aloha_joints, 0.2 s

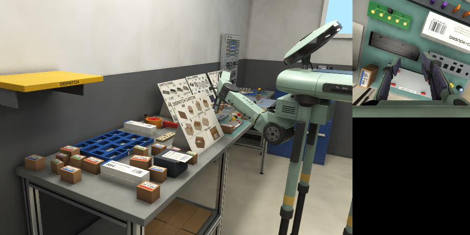R joints 11 111 94 53 82 99 -90, 775 -379 118, 18 9 -98, 45 -89 0, 51. Torso joints 592. Base. Camera -139 1303 553, 58 -77 -26, -80 -61 4
[0.184, 1.943, 1.645, 0.930, 1.430, 1.735, -1.568, 0.43, 0.592, 0.000, 0.000, 0.000]

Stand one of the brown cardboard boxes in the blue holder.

[0.266, 1.912, 1.684, 0.787, 1.459, 1.734, -1.558, 0.43, 0.592, 0.000, 0.000, 0.000]
